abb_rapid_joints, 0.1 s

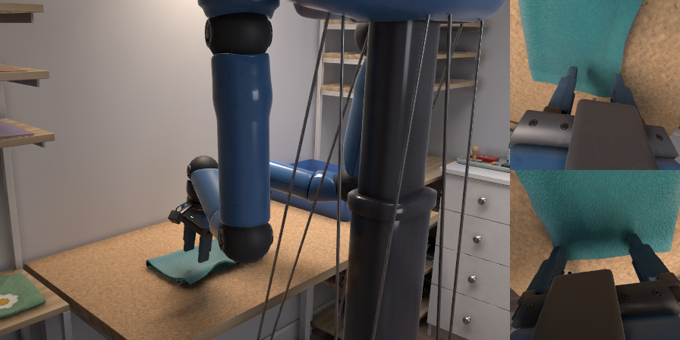R joints -22 0 99 1 -102 -68, 398 -81 37, -5 0 -100, 100 1 -5, 92. L joints -24 -14 118 -3 -94 -66, 365 103 72, 18 -2 -98, -98 -1 -18, 50. Torso joints 706. Base. Camera -632 842 615, 70 -66 -26, -68 -73 1
T_ROB_R: MoveAbsJ [-22.1,0.1,98.8,1.2,-101.9,-68.4], vmax, fine, tool0;
T_ROB_R: g_MoveTo 91.8;
T_ROB_L: MoveAbsJ [-23.8,-13.6,118.0,-3.2,-94.2,-66.2], vmax, fine, tool0;
T_ROB_L: g_MoveTo 49.8;
Set_torso [705.9];
Set_base [0.0,0.0,0.0];

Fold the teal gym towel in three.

T_ROB_R: MoveAbsJ [-22.0,2.1,99.6,1.5,-105.3,-68.7], vmax, fine, tool0;
T_ROB_R: g_MoveTo 81.8;
T_ROB_L: MoveAbsJ [-18.7,-8.3,113.7,1.4,-98.0,-70.5], vmax, fine, tool0;
T_ROB_L: g_MoveTo 55.8;
Set_base [0.1,0.0,0.0];
